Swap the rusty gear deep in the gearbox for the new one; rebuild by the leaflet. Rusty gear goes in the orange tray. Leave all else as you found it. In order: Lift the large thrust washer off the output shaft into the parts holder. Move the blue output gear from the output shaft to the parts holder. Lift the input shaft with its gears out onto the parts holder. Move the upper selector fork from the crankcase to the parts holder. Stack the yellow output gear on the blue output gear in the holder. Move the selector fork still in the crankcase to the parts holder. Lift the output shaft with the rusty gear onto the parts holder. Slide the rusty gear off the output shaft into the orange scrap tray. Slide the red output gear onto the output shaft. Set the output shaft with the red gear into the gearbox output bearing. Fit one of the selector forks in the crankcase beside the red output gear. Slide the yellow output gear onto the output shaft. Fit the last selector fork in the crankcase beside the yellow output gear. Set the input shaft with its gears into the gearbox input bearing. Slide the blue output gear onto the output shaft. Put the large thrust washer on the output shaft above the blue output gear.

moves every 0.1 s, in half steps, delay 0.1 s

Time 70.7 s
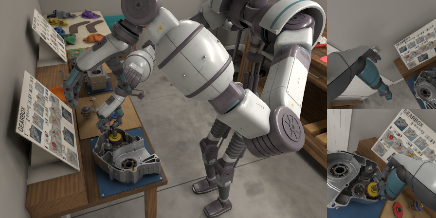C538 R448691463497600498418496442002t524542633i527574635m509556579e492650595 L462592386499600501594500535119t522514652i530370654m506370654e574606366

R527514607e529490609
R527518607e533486608
R526514604e536480604
R525524596e536482594
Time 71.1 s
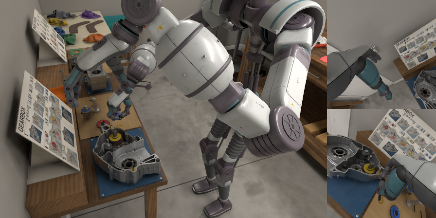C538 R453693482496600498418496442002t524542633i527574636m509556579e497649613 L462592386499600500594500535119t522514652i530370654m506370654e574606366

R522538581e535486577
R516550560
R509556540
R506570523t501507497i502491495m500500499
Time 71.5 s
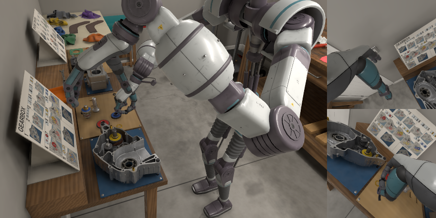C538 R458700499497600498418496442002t524542633i527574636m509556579e505646630 L462591386499600500594501535119t522514652i530370654m506370654e574606366

R504574511502500500500t501504499i501494497
R501562504i501495497
R500548500i501494497
R498530500
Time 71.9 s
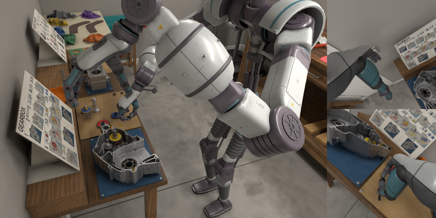C538 R459716503497600499419497442002t525542633i527574636m509556578e510651631 L462592386499600500594500535119t522514652i530370654m506370654e574606366

Ri500495497
hold
R500498500i501495497
hold
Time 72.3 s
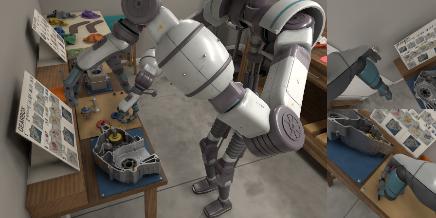C538 R459718503497600499418497442002t525542633i527574635m509556578e510652631 L462592386499600500594500535119t522514652i530370654m506370654e574606366

R500504500
R500508500498500500500e499496504
R500510502
R500508502
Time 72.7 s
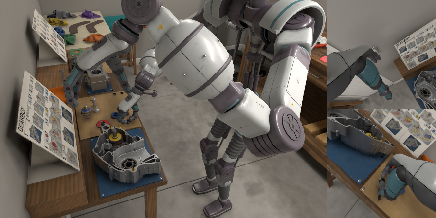C538 R459720503497600498418496442002t525542633i527574635m509556578e510651631 L462592386499600500594500535119t522514652i530370654m506370654e574606366

R502510500
R502510500
R500510500
R500510500
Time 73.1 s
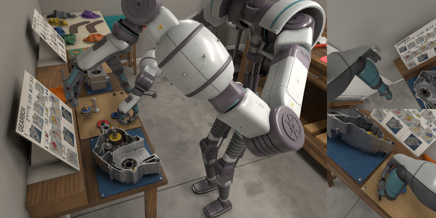C538 R459721503497600498418496442002t525542633i527574635m509556578e511652631 L462592386499600500594500535119t522514652i530370654m506370654e574606366

R500498500t500505498i501494497m500500501
hold
hold
hold
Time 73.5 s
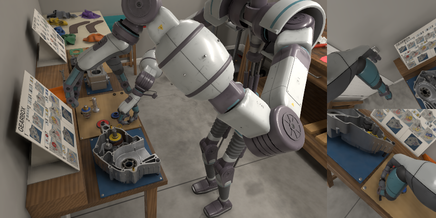C538 R459721503497600498418496442002t524542633i527574635m509556579e511652631 L462592386499600500594500535119t522514652i530370654m506370654e574606366

hold
hold
R500500500t500503499i500496498
Rt500501500i500499500
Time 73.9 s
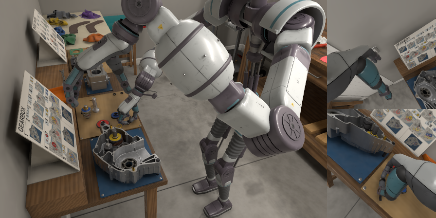C538 R459721503497600498418496442002t524542633i527574635m509556579e511652631 L462592386499600500594500535119t522514652i530370654m506370654e574606366

Rt500499500i500501500
hold
Rt500499500i500501500
Rt500499500i500501500
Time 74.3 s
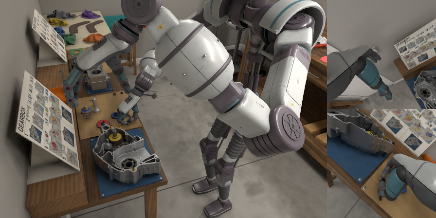C538 R459721503497600498418496442005t524540633i527576636m509556579e511652631 L462592386499600500594500535119t522514652i530370654m506370654e574606366

Rt500495500i500504500
Ri499505500m500499506
Rm500498509
Rm500498509
R500496500m500500507
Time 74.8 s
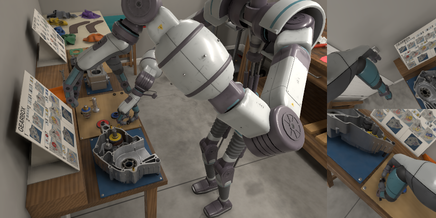C538 R459721503497600498418496442011t524536633i526580636m509554586e511652631 L462592386499600500594500535119t522514652i530370654m506370654e574606366

R500484500m500501505
R500466500
R500446500
R500440500
